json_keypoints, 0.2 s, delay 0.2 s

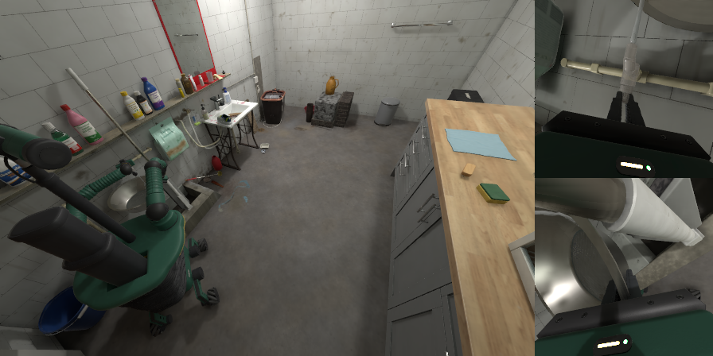R 615 -51 555, -3 55 -83, 5 -83 -55, 13. L 774 70 815, 93 28 -26, -29 96 0, 10. Base. Camera -745 -593 1648, 66 -23 -71, -41 -91 -9
{"right": {"points": [619.3, -117.0, 655.2, 614.4, -37.3, 564.2, 616.2, -64.5, 546.1]}, "left": {"points": [662.9, 36.3, 845.5, 769.7, 83.9, 814.6, 778.3, 55.2, 814.6]}, "base": [0.0, 0.0, 0.000]}

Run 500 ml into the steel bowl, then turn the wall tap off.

{"right": {"points": [618.9, -120.1, 655.7, 614.2, -42.8, 563.6, 615.2, -59.1, 552.0]}, "left": {"points": [660.0, 31.9, 844.8, 768.6, 73.6, 813.8, 774.1, 54.4, 813.8]}, "base": [0.1, 0.0, 0.000]}
